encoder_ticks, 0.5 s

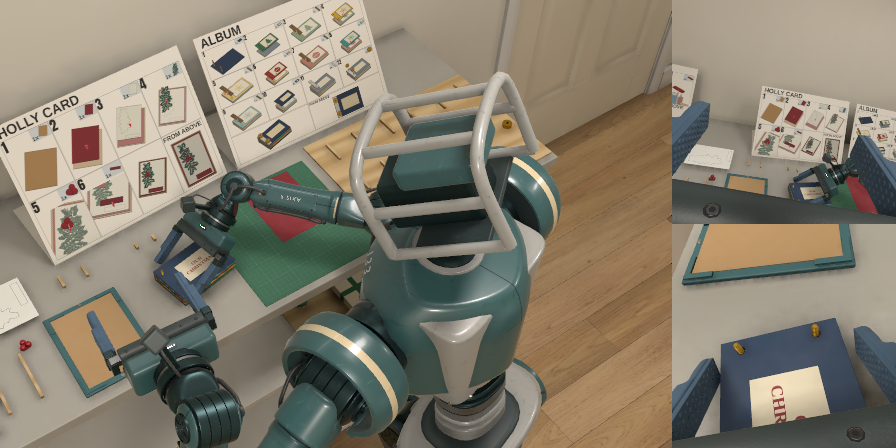R joints 44 1 -33 54 -108 67 -67, 573 62 852, 9 80 -59, 99 -11 0, 104. L joints 8 59 78 138 -76 87 18, 272 359 1326, 93 -35 -7, -35 -94 1, 110. Torso joints 413. Base. Camera -358 760 2287, 40 -52 -75, -78 -62 1
2554,2064,1671,2664,814,2809,1281,104,2138,2725,2938,3620,1188,3040,2247,110,413,0,0,2048

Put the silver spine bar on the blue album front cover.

2548,2106,1671,2752,821,2850,1327,104,2138,2726,2938,3621,1188,3040,2249,110,413,0,0,2048
